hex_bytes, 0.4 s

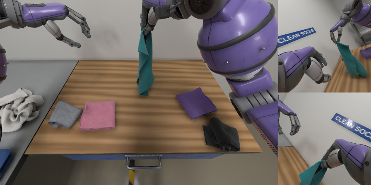R 20 147 400, -22 88 42, -41 -48 78, 0, tips 14 40 126, 18 54 126, 3 50 127, -12 47 122. L -193 168 377, 40 87 31, -68 50 -53, 32, tips 15 -23 125, 21 -70 126, 4 -71 125, -13 -71 122. Base. Head 0 50. Camera 1255, 0 77 64, 100 0 0

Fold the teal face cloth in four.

800800800800800800FFF800800800800800800800800800800800800800800800800800800AA7800800800800800800800800800800800800800800800800800
